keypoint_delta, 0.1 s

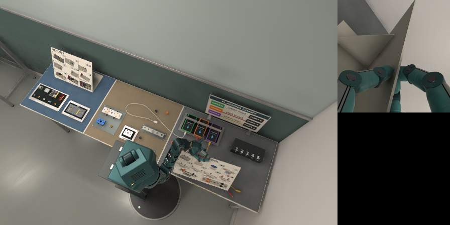R 207 1539 343, 73 45 -51, -29 -47 -83, 0, tips 0 -10 152, 5 3 150, -5 3 151. Base. Camera 1848, -3 91 40, 100 3 0

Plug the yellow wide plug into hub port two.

R451502519515518539493479470t500531477i467481467m534480466
